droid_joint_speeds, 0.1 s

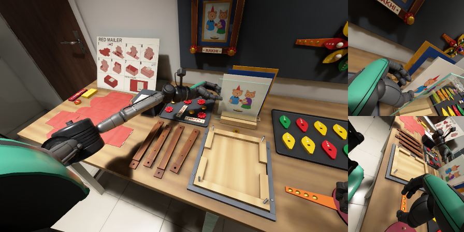R joints 100 84 -96 124 114 -59 -48, 386 -212 120, 0 0 -100, 17 99 0, 35, tips 15 22 124, 24 72 125, 7 72 125, -10 40 66, -21 39 60. L joints 52 43 -46 72 124 -28 8, 675 158 109, 14 -94 -30, -99 -14 -2, 19, tips 15 -31 124, 24 -65 125, 6 -64 125, -10 -40 66, -21 -39 60. Torso joints 224. Base. Head 30 35. Camera 141 44 481, 62 41 -67, 49 -87 -7

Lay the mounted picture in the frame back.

[0.00, 0.01, 0.00, 0.01, 0.00, 0.00, 0.00, 0.63, 0.000, 0.000, 0.000, 0.000, 0.000, 0.000, 0.000, 0.000, 0.000, 0.000, 0.000, 0.000, 0.000, 0.000, 0.000, 0.00, 0.01, -0.02, 0.04, -0.02, 0.03, 0.04, 0.84, 0.000, -0.011, -0.006, 0.000, 0.000, 0.000, 0.000, 0.000, 0.000, 0.000, 0.000, 0.000, 0.000, 0.000, 0.000, 0.000, 0.000, 0.000, 0.00, 0.00, 0.00]
